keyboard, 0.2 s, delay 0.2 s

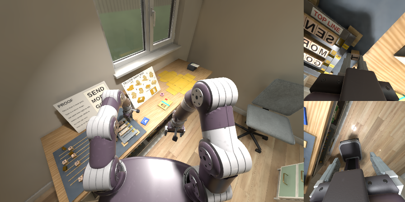R 147 674 298, 0 100 0, 100 0 -8, 94. L -200 809 506, 0 100 -1, 32 1 95, 24. Base. Camera 853, 0 74 67, 100 0 0

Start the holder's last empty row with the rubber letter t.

L> r23 s2 e2 x12
